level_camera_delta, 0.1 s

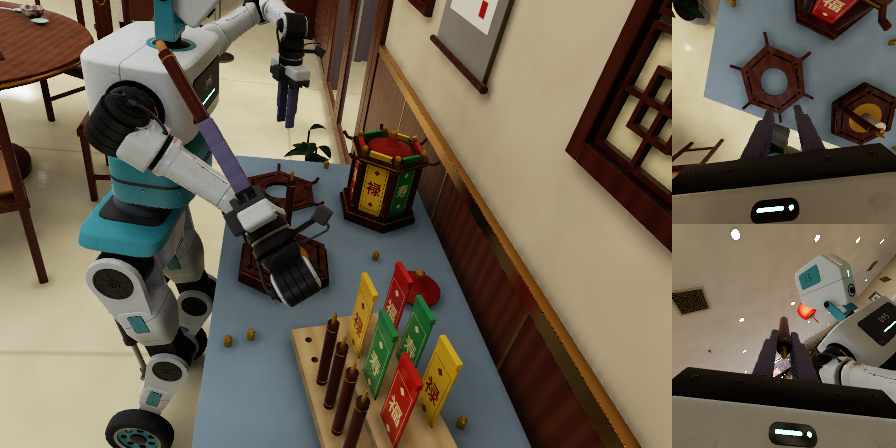R -143 324 663, -60 -60 53, 3 65 76, 21. L -64 561 1282, 0 100 0, 60 0 -80, 35. Base. Camera 834, 8 57 82, 99 -15 0

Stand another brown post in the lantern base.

R528514542484511510480 L500500500 B500500500
